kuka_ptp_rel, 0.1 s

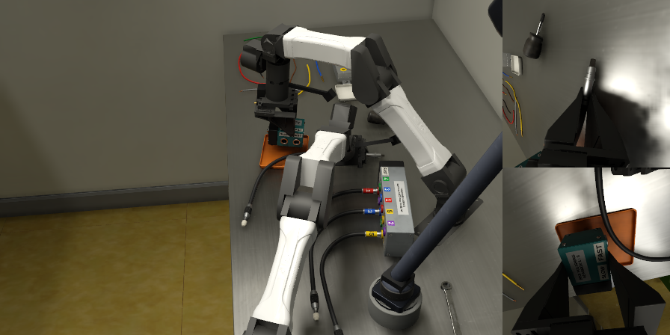R joints 9 46 50 80 90 -29, 496 -253 79, 7 1 -100, -62 79 -3, 60. L joints 63 69 39 27 88 101, 327 -344 15, 29 -65 -71, -48 54 -69, 11. Camera -371 681 969, 58 -52 -63, -70 -71 -6

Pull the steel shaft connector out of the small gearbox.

R: GRIP(49.5)
L: PTP_REL {A1 -0.01, A2 0.01, A3 -0.32, A4 -0.51, A5 0.29, A6 0.35}
L: GRIP(25.6)
